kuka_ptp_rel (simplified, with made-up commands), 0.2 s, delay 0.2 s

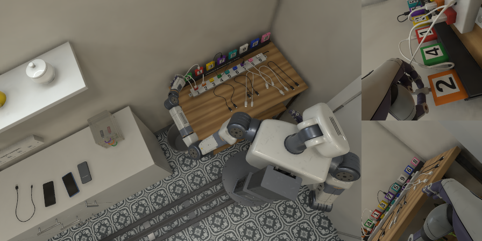R joints -25 12 -10 104 112 -45 -20, 346 -31 842, -3 100 2, 100 3 1, 96, tips 15 -12 123, 21 106 124, 4 106 125, -13 107 122, -28 104 102. L joints -29 25 66 98 90 -47 -121, 303 718 936, 54 73 -42, -83 54 -12, 2, tips 15 -34 106, 19 -57 109, 7 -45 63, -10 -43 56, -22 -42 51. Torso joints 723. Base. Camera -270 211 2256, 23 25 -94, 42 -90 -13

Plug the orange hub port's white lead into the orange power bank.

R: PTP_REL {A1 -0.02, A2 0.02, A3 0.07, A4 -0.02, A5 0.10, A6 -0.09, A7 -0.04}
L: PTP_REL {A1 0.28, A2 -0.24, A3 -0.15, A4 -0.51, A5 0.26, A6 0.01, A7 -0.91}
L: GRIP(0.5)
L: SET_thumb({thumb_x -0.2, thumb_y -2.0, thumb_z -1.0})
L: SET_index({index_x 0.6, index_y 0.9, index_z -1.0})
